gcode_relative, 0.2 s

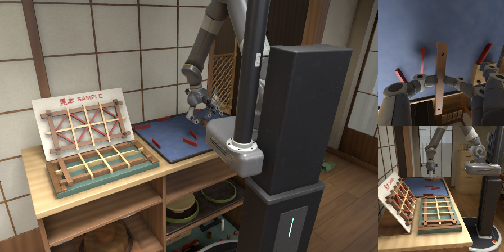R 500 15 897, 4 -25 -97, 16 -95 25, 11, tips 0 -19 158, 30 99 174, 0 15 160, -30 99 174. Base. Camera -650 575 1432, 84 -36 -41, -38 -93 3

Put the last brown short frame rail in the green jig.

G91 G1 X-11.6 Y54.4 Z0.1 A0.1 B0.1 C0.3 S0.0
M100 (thumb) 0.0 1.0 0.0
M100 (index) 0.0 -1.2 0.9
M100 (middle) 0.0 -1.0 -1.0
M100 (ring) 0.0 -1.4 0.6
